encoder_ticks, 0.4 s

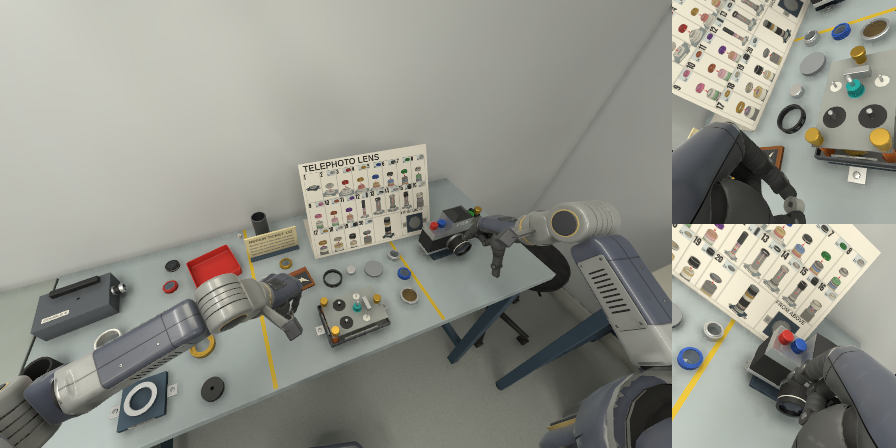R joints 83 59 -73 96 64 -71 -7, 484 -399 191, 0 0 -100, 99 17 0, 70, tips 15 -13 123, 15 102 125, 6 43 74, -10 40 66, -21 39 60. L joints 51 52 -99 114 33 -66 32, 418 59 123, 0 1 -100, -83 56 1, 3, tips 15 -32 125, 16 -56 126, 6 -45 63, -11 -42 56, -22 -42 51. Torso joints 688. Base. Camera 114 -10 702, 70 -8 -71, -11 -99 0
2992,2717,1222,3136,2771,1237,1967,70,15,-13,123,15,102,125,6,43,74,-10,40,66,-21,39,60,2624,2642,923,3349,2424,1292,2414,3,15,-32,125,16,-56,126,6,-45,63,-11,-42,56,-22,-42,51,688,0,0,2048

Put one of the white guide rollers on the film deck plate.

2992,2717,1223,3137,2772,1237,1966,71,15,-12,123,15,106,124,6,43,75,-10,40,67,-21,39,60,2415,2685,980,3213,2569,1390,2243,0,16,-43,121,18,-45,123,6,-45,63,-11,-43,56,-22,-42,51,689,0,0,2048
